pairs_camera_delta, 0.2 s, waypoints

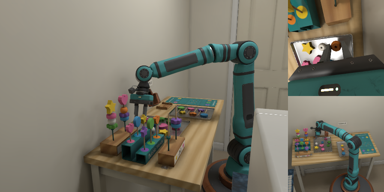R -21 113 1010, -9 100 -5, -92 -6 39, 32. Camera 413, -4 -97 -23

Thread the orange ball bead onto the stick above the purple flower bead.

position x=+24 y=-62 z=-43 rotation rx=-0.1 ry=-2.4 rz=-0.6 grip=-3
